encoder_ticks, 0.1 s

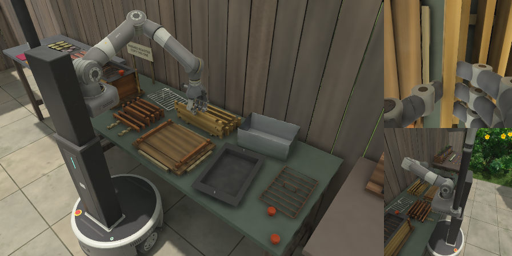R joints -3 66 -67 106 53 73 -108, 444 -376 146, 3 0 -100, 99 -12 3, 9, tips 0 -16 175, 30 16 178, 0 16 178, -30 16 178. Torso joints 826. Base. Camera -643 -1164 1016, 64 49 -59, 58 -81 -4
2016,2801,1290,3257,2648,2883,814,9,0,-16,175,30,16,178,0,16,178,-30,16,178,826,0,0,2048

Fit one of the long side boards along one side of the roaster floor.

2022,2774,1290,3342,2673,2850,741,0,0,10,161,30,0,172,0,0,172,-30,0,172,825,0,0,2048
